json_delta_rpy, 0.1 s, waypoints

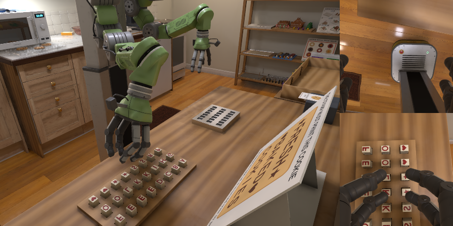R 434 -601 119, -8 -46 -88, -99 17 0, 25, tips 18 -20 146, 18 20 146, -18 20 146, -18 -20 146. L 343 181 127, 0 0 -100, 0 -100 0, 126, tips 18 74 147, 18 -74 147, -18 -74 147, -18 74 147. Base. Camera 773 -978 486, -42 78 -46, 89 46 -2

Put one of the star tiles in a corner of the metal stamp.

{"right": {"position": {"x": -8.9, "y": 3.0, "z": -27.7}, "rotation": {"roll": 0.4, "pitch": -0.4, "yaw": 0.0}, "thumb": {"thumb_x": 0.0, "thumb_y": 0.2, "thumb_z": -0.3}, "index": {"index_x": 0.0, "index_y": 0.3, "index_z": 0.1}, "middle": {"middle_x": 0.0, "middle_y": 0.3, "middle_z": 0.1}, "ring": {"ring_x": 0.0, "ring_y": -0.3, "ring_z": 0.1}}, "left": {"position": {"x": 0.0, "y": 0.1, "z": 0.0}, "rotation": {"roll": 0.0, "pitch": -0.1, "yaw": 0.0}}, "base": {"forward": 0.2, "left": 0.2, "turn_left": 0.0}}
